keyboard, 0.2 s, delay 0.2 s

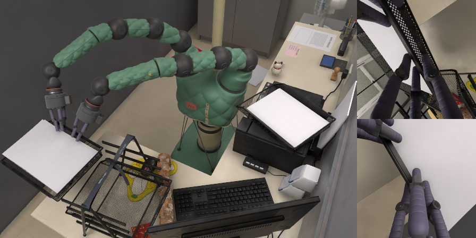R -540 980 841, 9 77 -63, -45 -53 -72, 21. L -459 979 793, -51 75 -41, 41 64 66, 21. Camera 1948, -3 75 67, 100 4 0

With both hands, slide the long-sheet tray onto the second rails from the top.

R> d8 f1 s12 q1 x21 L> d9 f1 s10 q1 x21
